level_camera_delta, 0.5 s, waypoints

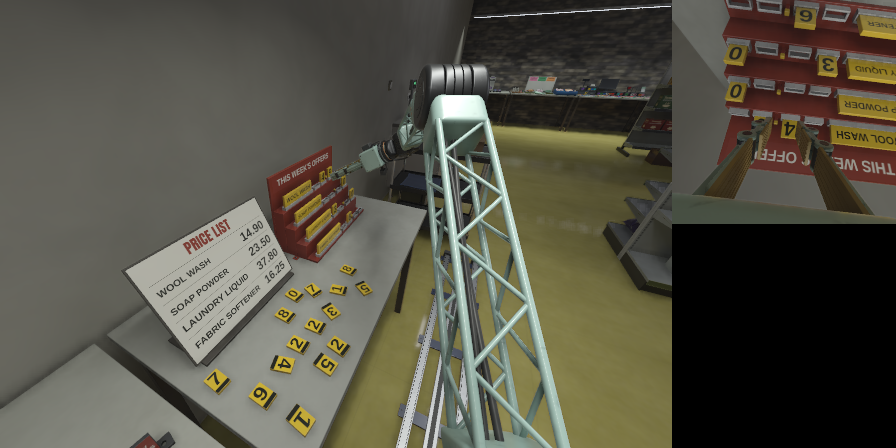R 11 440 1142, -75 52 40, -48 -1 -88, 48. Base. Head -23 32. Camera 689, 0 53 85, 100 0 0

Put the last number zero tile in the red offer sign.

R459542310474502456501 B500500500
